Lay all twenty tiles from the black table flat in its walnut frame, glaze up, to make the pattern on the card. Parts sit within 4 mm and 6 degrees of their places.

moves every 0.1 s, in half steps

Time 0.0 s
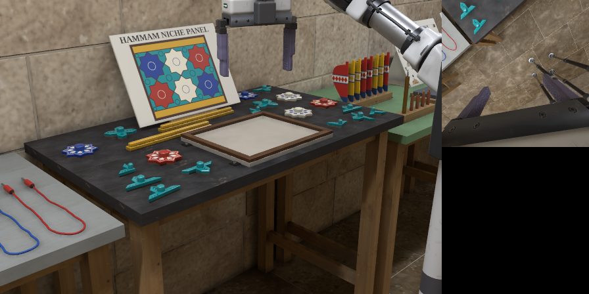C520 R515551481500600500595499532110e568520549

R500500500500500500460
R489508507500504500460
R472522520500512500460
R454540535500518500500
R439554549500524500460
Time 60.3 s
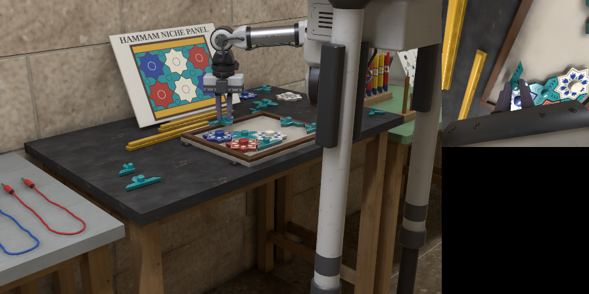C520 R502616620500600500599500484017e589550598

R498528499
R500528500
R500522500
R500516500500500500511
hold
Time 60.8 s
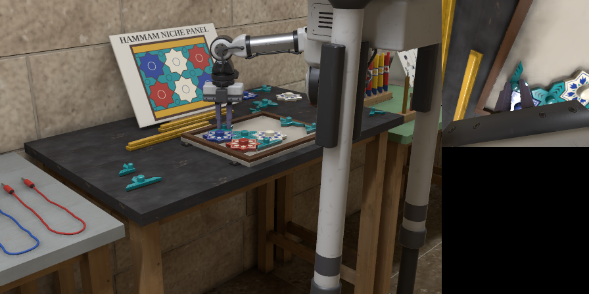C520 R502622619500600500599500484017e589554599

R500502500
hold
hold
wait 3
R500498500
R499478497
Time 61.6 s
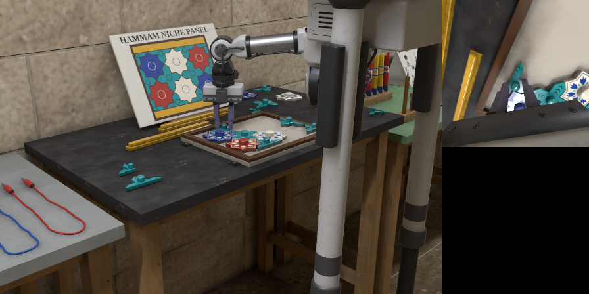C520 R502622619500600500599500484028e589554599

R493458491500502500500
R471460467500508500500
R446472441500512500500
R436484429500514500500
R434492426500516500500
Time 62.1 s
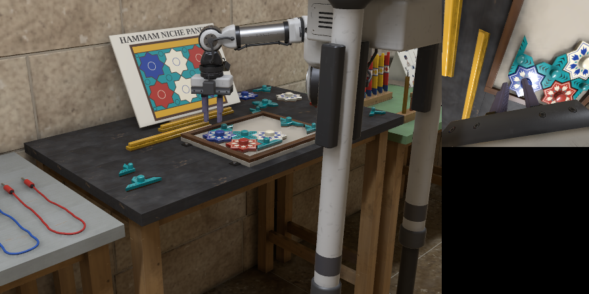C520 R492613608500600500597500476028e582548600

R435496425500516500500
R433498424500516500500
R433500426499516502500
R433500426497516501500
R435500425498516499500
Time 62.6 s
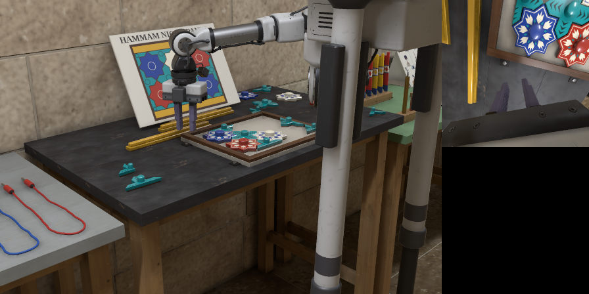C520 R474613588500600500592500462028e563546603

R434500426500516500500
R433502426500514500500
R433502426500514500500e413508493
R434504426499516502500e415506488
R436508427499516502500e415500481
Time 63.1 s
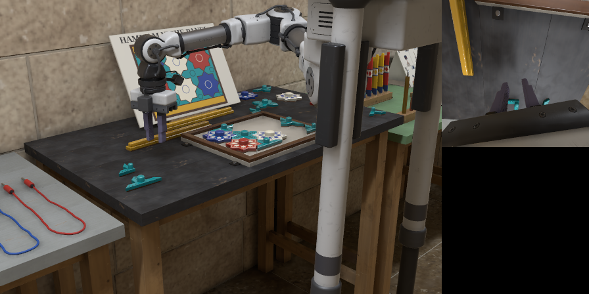C520 R456613568501600500586499448028e539546601

R441512433500514500500e419502478
R446514441500512500500e429510480
R459516454499508502500
R473514467499506502500
R486508485
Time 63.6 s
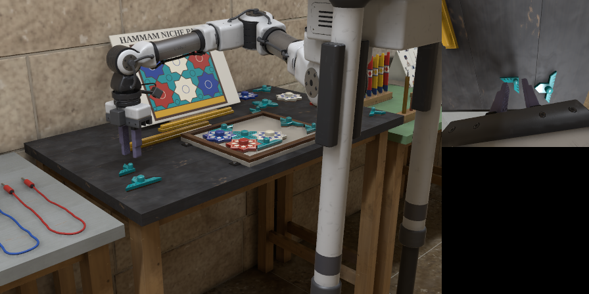C520 R444617553501600500580499440028e522548596

R495502496
hold
hold
hold
R500516500
R500532500
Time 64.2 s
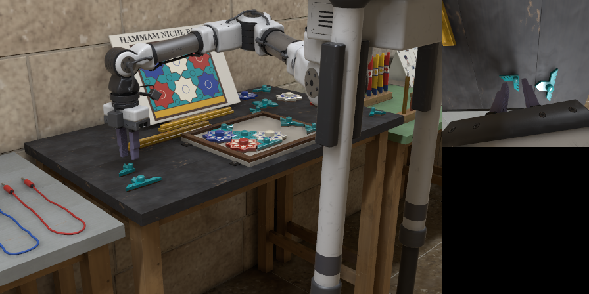C520 R443619553500600500580500440028e521548596

R500536500
R500528500
R500514500
hold
hold
R500500500500500500482
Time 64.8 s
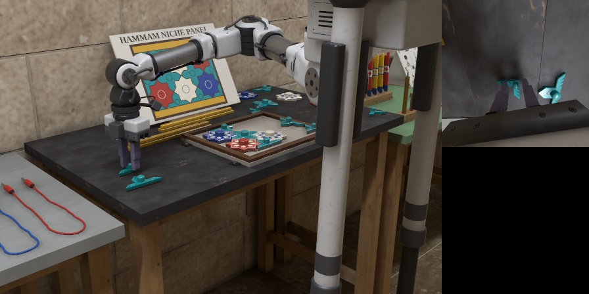C520 R443624553500600500580500440028e521551596

hold
hold
hold
hold
hold
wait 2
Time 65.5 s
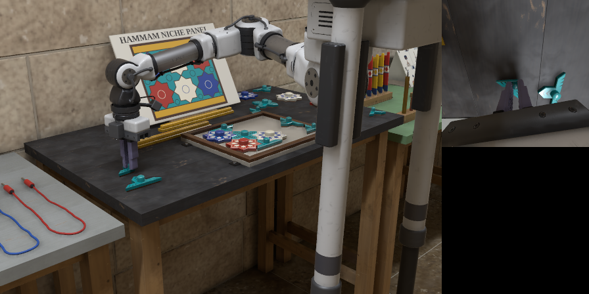C520 R443624553500600500580500440012e521551596

R502488501
R502462501500502500500
R514446503500510500500
R535444510500522500500
R552458516500532500500
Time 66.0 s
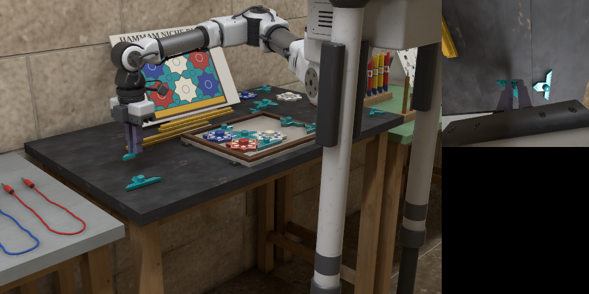C520 R448613554500600500572500431012e525546597

R558476516501538498500
R556488515501538498500
R556492515500538500500
R558494516500538500500
R558496516498538499500
